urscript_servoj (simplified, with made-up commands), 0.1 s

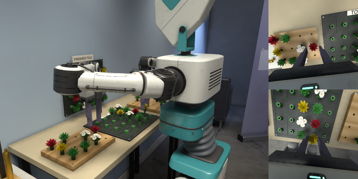R joints 87 29 -80 123 92 -98 89, 330 -74 101, 0 0 -100, 10 -100 0, 42. L joints 103 57 -100 116 96 -87 63, 408 247 96, 0 0 -100, 9 -100 0, 53. Torso joints 364. Base. Camera -281 837 489, 58 -77 -25, -80 -60 0
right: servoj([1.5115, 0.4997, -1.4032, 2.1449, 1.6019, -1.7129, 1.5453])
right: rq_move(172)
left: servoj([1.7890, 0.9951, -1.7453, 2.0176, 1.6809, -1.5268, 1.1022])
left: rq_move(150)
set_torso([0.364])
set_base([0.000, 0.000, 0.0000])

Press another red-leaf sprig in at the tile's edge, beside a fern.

right: servoj([1.4851, 0.5053, -1.4249, 2.1493, 1.5644, -1.6965, 1.5406])
right: rq_move(179)
left: servoj([1.7569, 0.9946, -1.7573, 2.0198, 1.6490, -1.4985, 1.1053])
left: rq_move(156)
set_base([0.000, 0.000, -0.0001])
